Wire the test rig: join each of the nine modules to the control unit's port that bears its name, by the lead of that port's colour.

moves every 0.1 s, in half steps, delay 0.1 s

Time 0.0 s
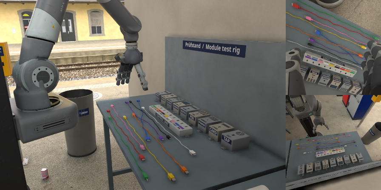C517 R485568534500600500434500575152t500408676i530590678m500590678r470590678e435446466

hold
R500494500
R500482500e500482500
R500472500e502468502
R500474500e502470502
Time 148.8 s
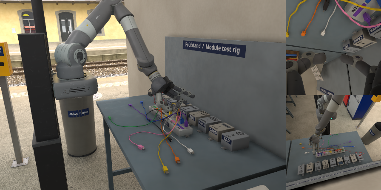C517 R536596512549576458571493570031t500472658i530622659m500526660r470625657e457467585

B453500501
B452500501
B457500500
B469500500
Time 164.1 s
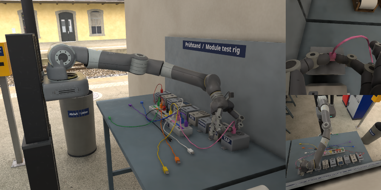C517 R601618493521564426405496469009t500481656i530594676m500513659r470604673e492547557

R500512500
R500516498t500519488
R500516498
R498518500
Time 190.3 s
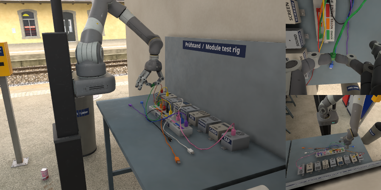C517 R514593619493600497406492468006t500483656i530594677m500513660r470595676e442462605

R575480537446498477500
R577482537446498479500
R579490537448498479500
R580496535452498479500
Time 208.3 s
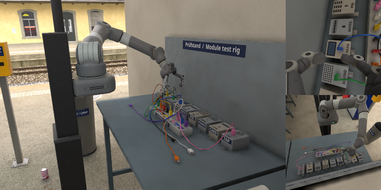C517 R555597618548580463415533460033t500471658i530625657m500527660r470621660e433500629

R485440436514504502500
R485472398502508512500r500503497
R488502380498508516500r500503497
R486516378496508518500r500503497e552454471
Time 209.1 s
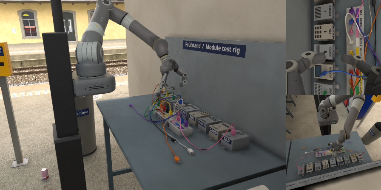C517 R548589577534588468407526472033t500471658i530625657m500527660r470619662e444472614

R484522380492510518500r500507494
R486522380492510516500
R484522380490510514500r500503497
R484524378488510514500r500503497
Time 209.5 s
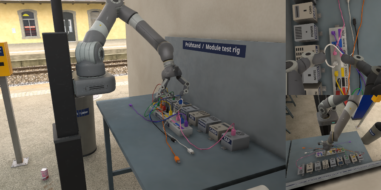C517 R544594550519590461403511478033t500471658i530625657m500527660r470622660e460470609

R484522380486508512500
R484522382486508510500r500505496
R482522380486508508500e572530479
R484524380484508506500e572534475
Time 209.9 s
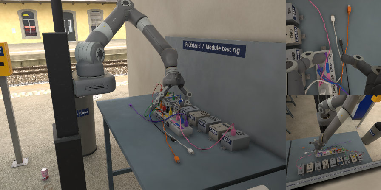C517 R540599523508587452401500484033t500471658i530625657m500527660r470622660e476476605

R484528380484508504500r500501499e574542473
R484532382484506504500
R486542388486506504500
R486556394486506502500
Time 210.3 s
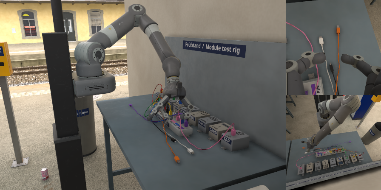C517 R536605495501581442401494490033t500471658i530625657m500527660r470625657e493485598

R487566404488504500500
R489568420494502500500
R493558440
R495544460
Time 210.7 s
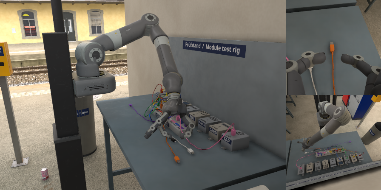C517 R533619474498577436401492494033t500471658i530625657m500527660r470625657e510498586

R498524482498500498500
R500506496
hold
hold
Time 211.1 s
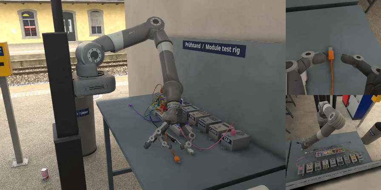C517 R532625468498576435400492494033t500471658i530625657m500527660r470625657e515502580

hold
hold
R500528498502496500500m500499500
R500554496502492500500t500506497i500497503m500491496r500497502
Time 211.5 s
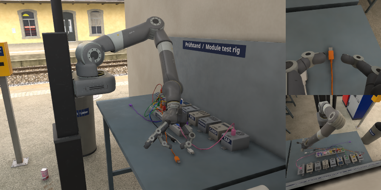C517 R532625468498576435400492494033t500471658i530625657m500527660r470625657e515502580

R500552494t500503500i500500501m500497500r500499500
R502536496t500506498i500498502m500492497r500499501
R500526500t500512495i500496503m500482492r500496504
R500520500t500501500i500501499m500497500r500501500
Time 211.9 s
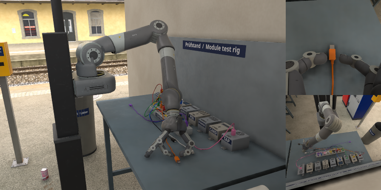C517 R532635467500576436401492491024t500474657i530624658m500522658r470623658e519507575

R502514500t500498502i500504497m500506504r500501499
R500514500t500495503i500505496m500511506r500501499
R498512500i500503497
Rt500495503m500502501r500499501
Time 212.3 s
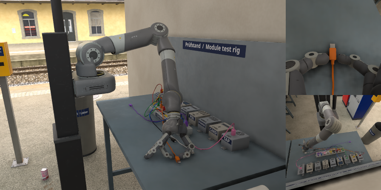C517 R532637467499577436401491490020t500478656i530623658m500521659r470626655e520510575

Rt500494504i500501499r500498502
hold
Rt500501504m500495500r500497503
Rt500502503m500494500
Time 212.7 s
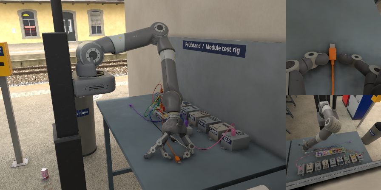C517 R532637467499577436401491490022t500478655i530624657m500524661r470627655e520509575

Rt500502502
Rt500502502m500494500r500497503
Rm500494500
Rt500498502m500498500
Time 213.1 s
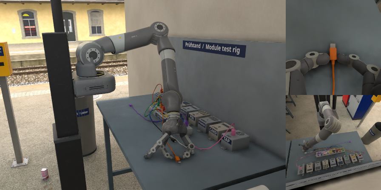C517 R533637467500577436401492490015t500480656i530625657m500518661r470628654e520509574

Rt500504498i500497503m500487492r500495505
Rt500512493i500493506m500476483r500492508
R496510500t500519489i500493506m500468475r500490509
R496498502i500492506m500471479
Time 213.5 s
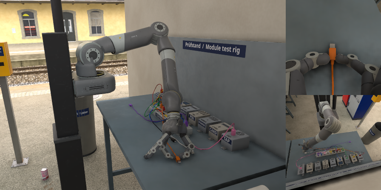C517 R532637467500577436401492490011t500480656i530624658m500514660r470628654e520509574

R498480500t500520489i500492506m500469478r500489509
R502456498i500492506r500489509
R500442500i500492505r500490508
R498460502t500517491i500492505m500472481r500494504
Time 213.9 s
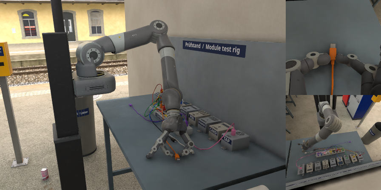C517 R532633467500577436401491490009t500481656i530613667m500514659r470613666e519505575

R500488500t500513493i500492505m500476485r500494504
R502500498t500510495i500492505m500481489r500495503
Rt500508496i500492505m500485492
Ri500494503r500499500
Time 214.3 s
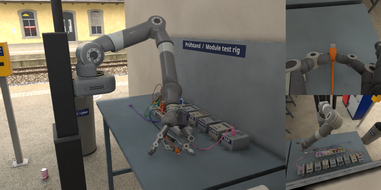C517 R532628467500577436401492490009t500481656i530603673m500514660r470606672e517501576

R500496502i500498501r500499500
R500476508504500502500
R500452516510500502500i500499500r500496502
R498424524516498504500
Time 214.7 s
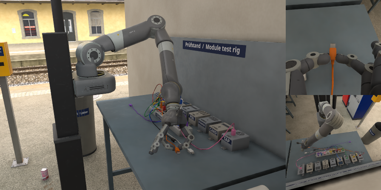C517 R532627468500577436401492490010t500481656i530598676m500514660r470603673e516498576

R498404534520498504500t500510495i500499500m500483490r500496502
R495398550524498506500t500512494i500498500m500479488r500497501
R491402566528498508500t500514492m500476485
R487420584530498508500t500516491m500473483r500497501
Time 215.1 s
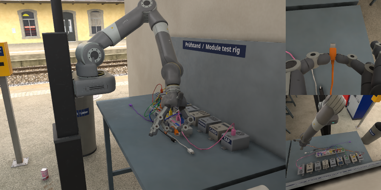C517 R532606476499586448401491487010t500481656i530596676m500514660r470599675e504476575

R483440600532498508500t500518489m500471480r500497501
R478456610532496508500t500520487m500468477r500497501
R476470614534496508500
R476478616536498511500
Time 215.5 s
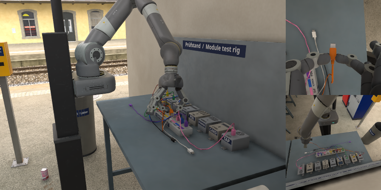C517 R528592498495595469402489482009t500482656i530595676m500514660r470595676e486458574

R476478616536498511500
R476478616536496511500
R474478616538496509500
R476480618538496509500
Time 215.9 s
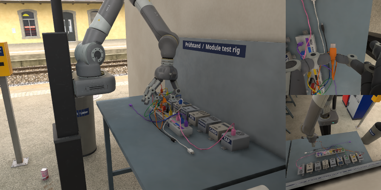C517 R523587524489599494403488477009t500482656i530595676m500514660r470595676e474448569

R482480618538496511500
R502484618538496511500
R526492614538496509500
R557502601538496509500
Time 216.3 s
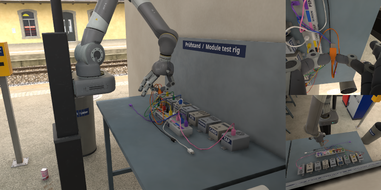C517 R519583550483596520405489471009t500482656i530595676m500514660r470595676e469444563

R583510587538498509500
R601518571536498509500
R607522562534496508500
R609524558534498506500
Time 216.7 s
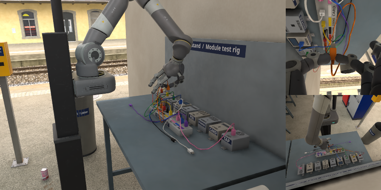C517 R536584570476587544406491466009t500482656i530595676m500514660r470595676e486454564

R609532556534498506500m500468478
R599552549530498506500
R585574543526500504500
R556592531520502502500
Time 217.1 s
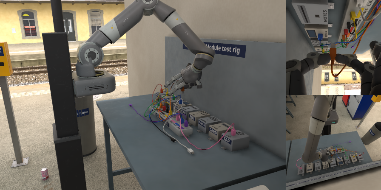C517 R559591582470573561408494461009t500482656i530595676m500514660r470595676e509474559

R528598516514502500500
R510582506
R502560500t500521488m500466475
R500532500
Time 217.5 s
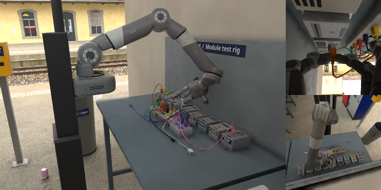C517 R567610587468566568408496461009t500482656i530595676m500514660r470595676e521493556

Rt500520489i500499501m500467477r500499500
Rt500518490m500470479r500499501
Rt500515492i500495502m500474483r500495502
Rt500511495i500494503m500479488r500494503
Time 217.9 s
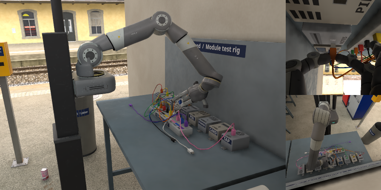C517 R567614587469566568408497461009t500482657i530594676m500514660r470594676e522496556

R500504500502500500500t500510496i500497501m500481490r500497501
R500506502t500510495i500501500r500501500
R500508502i500503499r500503499
R500508500
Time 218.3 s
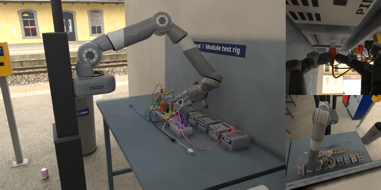C517 R567614587469566569408497461010t500481657i530590678m500514661r470590678e522497555

R500508500i500502499m500481489r500502499
R500508500
R500508500
R500508500
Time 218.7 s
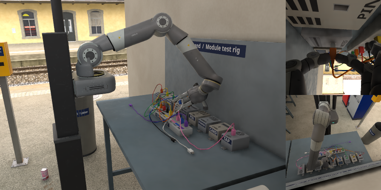C517 R567616587469566569408497461010t500481657i530593677m500514661r470593677e523498555

Rt500512494i500501499m500478487r500501499
Rt500515493m500475484
Rt500517491m500472481
Rt500518489m500469478r500501500
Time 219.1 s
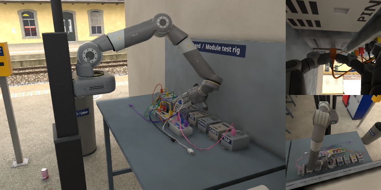C517 R567617587469566569408497461009t500482657i530594676m500514661r470594676e523499555

R500506500t500521487m500465474
R500510500
R500514500
R498516500
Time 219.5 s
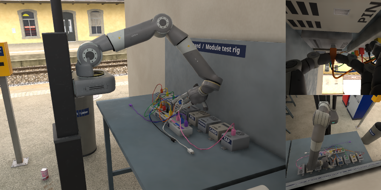C517 R567618587469566569408498461009t500482657i530594676m500514661r470595676e523499555

R498516500
R498520502
R498522502
R498524502
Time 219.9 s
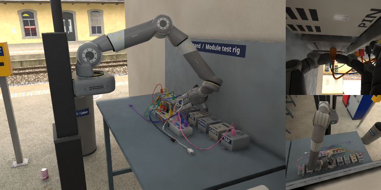C517 R567619587469566569408498461009t500482657i530594676m500515660r470595676e524500555

R498522502
hold
hold
R498510502t500518489i500503499m500468477r500503499
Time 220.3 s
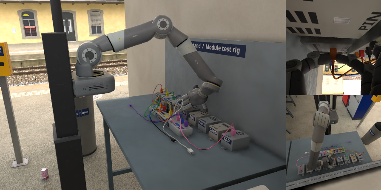C517 R567620587469566569408498461009t500482657i530594676m500515660r470595676e524501555

R498500502500502502500t500508495i500515493m500483489r500514492
R498500502500504502500t500496500i500518490m500503497r500517491
R498500502500508502500t500491501i500521487m500510500r500521487
R500500502500516500500t500490502i500516489m500511500r500518487
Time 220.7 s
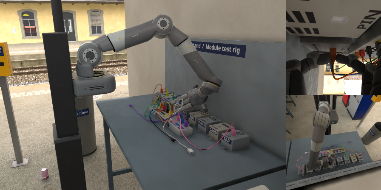C517 R567619587470566569407497463012t500480656i530609669m500516659r470609669e524500555

R500496498500518500500t500491502i500513490m500510501e492480506
R502476488500512500500t500497501m500504501
R508454480500504498500m500500501r500505496
R512436470496500488500t500501500m500499500
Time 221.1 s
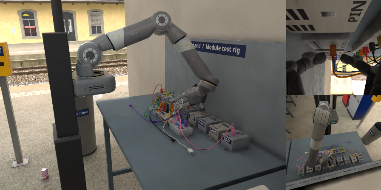C517 R567617586477566572404497473031t500472658i530623658m500526660r470620661e522496556

R512428468490500476500t500501500
R504434478483500464500m500499500
R498448490479500456500i500501499
R498454498477500450500
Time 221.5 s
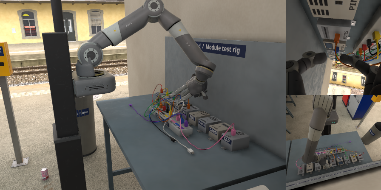C517 R570602580494575565405516473029t500473658i530624657m500525660r470625657e513480558

R496452498477500452500
R480432506482498466500
R460418521490498484500
R431440543494498500500
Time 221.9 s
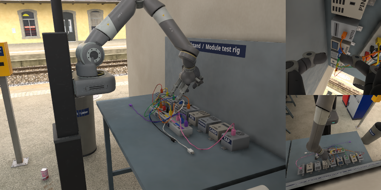C517 R567588580518582554414539468028t500473658i530624658m500524660r470625657e495461566

R407476563496496510500e426458517
R399502575498496514500e442474521
R397512577500496516500e454482517
R397514573500494518500
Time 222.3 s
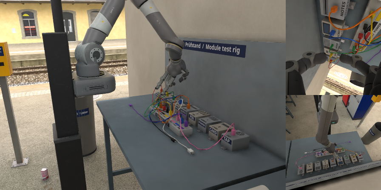C517 R547584595511584553412533466028t500473658i530624658m500524660r470625657e478450569

R397514573500494520500
R399514573500494520500
R399514573498494520500
R399514573498494518500
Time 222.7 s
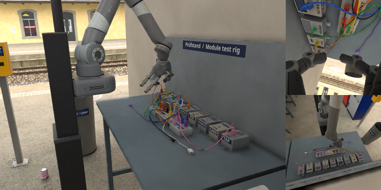C517 R524587611497585552410520462028t500473658i530624658m500524660r470625657e470447572

R397514573500492518500
R397514573500494520500
R399518573500494520500e480508534
R401526571500494518500
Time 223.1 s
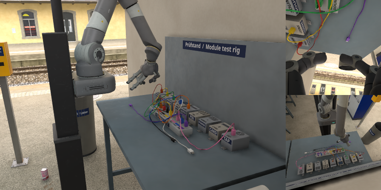C517 R501590627483584551409507458028t500473658i530624658m500524660r470625657e464447576

R405540569500494516500
R419564559500494516500
R435588547500496514500
R454604533502498510500
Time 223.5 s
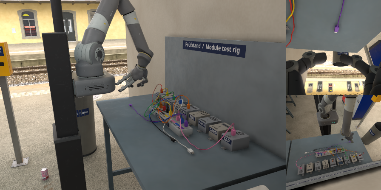C517 R481602641471582549411495455028t500473658i530624658m500524660r470625657e463453588

R470604522502498506500e541584573
R484586510e529574558
R490562506
R496532502
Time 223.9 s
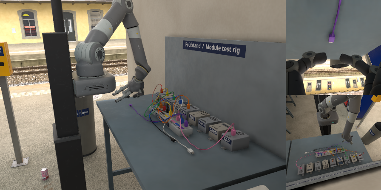C517 R474622646467581549412492454028t500473658i530624658m500524660r470625657e471470603

R500508500500500500500
hold
hold
R496528508500508500500
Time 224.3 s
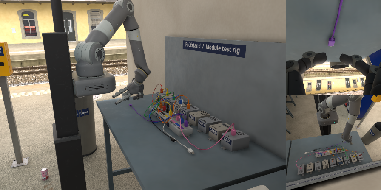C517 R474625646467581549412492453028t500473658i530624658m500524660r470625657e472473605

R492554516500514500500
R492554514500510500500
R496538508
R498526502
